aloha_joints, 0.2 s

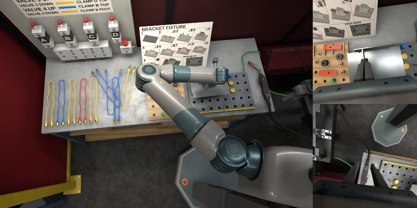R joints 82 43 -92 125 -99 87 -118, 487 -185 160, 0 0 -100, -34 94 0, 46. L joints 75 56 -96 131 -127 84 98, 513 289 111, 29 11 -95, 34 -94 -1, 3. Torso joints 790. Base. Camera -12 481 1199, 29 4 -96, 20 -98 2
[1.310, 0.983, -1.677, 2.287, -2.216, 1.472, 1.718, 0.02, 1.439, 0.759, -1.613, 2.181, -1.732, 1.517, -2.061, 0.36, 0.790, 0.000, 0.000, 0.000]

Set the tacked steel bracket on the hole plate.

[1.311, 0.994, -1.672, 2.294, -2.215, 1.462, 1.716, 0.00, 1.440, 0.756, -1.613, 2.182, -1.733, 1.519, -2.058, 0.36, 0.791, 0.006, -0.031, -0.022]
